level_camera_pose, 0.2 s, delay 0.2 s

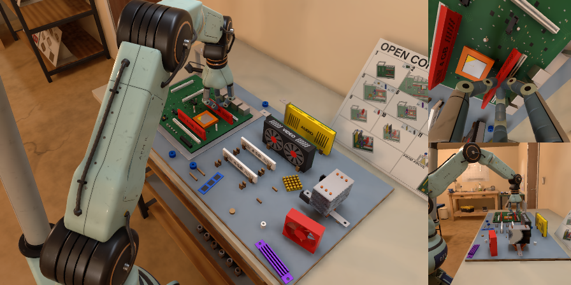R -10 669 821, 0 100 1, 78 -1 62, 2, tips 0 -12 145, 5 5 146, -5 6 145. Base. Camera 726, -3 71 70, 100 4 0
R497667455500600501578499562002t500500500i500500500m500500500 B500500500

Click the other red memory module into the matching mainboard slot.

R497667455500600501578499562009t500496501i503502500m497502500
